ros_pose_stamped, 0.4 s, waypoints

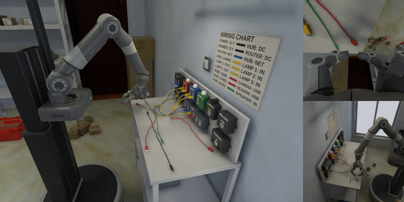R 453 381 66, -14 48 -87, -98 -21 4, 22, tips 0 -24 158, 30 124 158, 0 22 160, -30 123 159. Camera 507 -860 671, 4 89 -45, 100 -4 -1
pose: {position: {x: 0.4532, y: 0.3813, z: 0.0663}, orientation: {x: -0.747, y: 0.612, z: 0.215, w: 0.146}}
gripper: {position: 0.0218}
thumb: {thumb_x: 0.0000, thumb_y: -0.0235, thumb_z: 0.1576}
index: {index_x: 0.0303, index_y: 0.1241, index_z: 0.1576}
middle: {middle_x: 0.0000, middle_y: 0.0216, middle_z: 0.1598}
ring: {ring_x: -0.0303, ring_y: 0.1230, ring_z: 0.1586}

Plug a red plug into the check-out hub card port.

pose: {position: {x: 0.4392, y: 0.4077, z: 0.0663}, orientation: {x: -0.611, y: 0.749, z: 0.180, w: 0.185}}
gripper: {position: 0.0443}
thumb: {thumb_x: 0.0000, thumb_y: -0.0352, thumb_z: 0.1573}
index: {index_x: 0.0303, index_y: 0.1243, index_z: 0.1575}
middle: {middle_x: 0.0000, middle_y: 0.0326, middle_z: 0.1598}
ring: {ring_x: -0.0303, ring_y: 0.1248, ring_z: 0.1571}
